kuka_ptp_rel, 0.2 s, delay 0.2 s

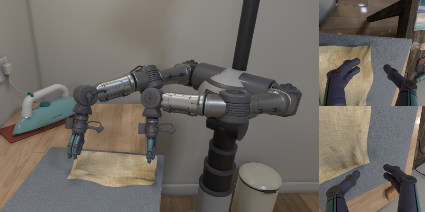R joints 100 -3 -52 26 -111 66 122, 543 -209 932, 39 17 -91, 73 55 41, 36, tips 0 -24 96, 8 23 97, -8 23 97. L joints 98 -11 83 58 78 93 106, 409 -41 932, 32 25 -91, 73 55 41, 36, tips 0 24 96, 8 -23 97, -8 -23 97. Torso joints 286. Camera 870 362 1386, -70 -57 -42, -65 76 5

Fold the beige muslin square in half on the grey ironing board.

R: PTP_REL {A1 5.81, A2 -2.34, A3 0.55, A4 10.87, A5 0.89, A6 0.40, A7 -6.47}
R: GRIP(57.7)
R: SET_thumb({thumb_x 0.0, thumb_y -7.1, thumb_z 0.0})
R: SET_index({index_x 0.0, index_y 7.0, index_z 0.0})
R: SET_middle({middle_x 0.0, middle_y 6.7, middle_z 0.1})
L: PTP_REL {A1 2.50, A2 -1.60, A3 1.83, A4 0.89, A5 1.78, A6 2.79, A7 1.81}
L: GRIP(57.6)
L: SET_thumb({thumb_x 0.0, thumb_y 7.1, thumb_z 0.0})
L: SET_index({index_x 0.0, index_y -6.9, index_z 0.0})
L: SET_middle({middle_x 0.0, middle_y -7.0, middle_z 0.1})
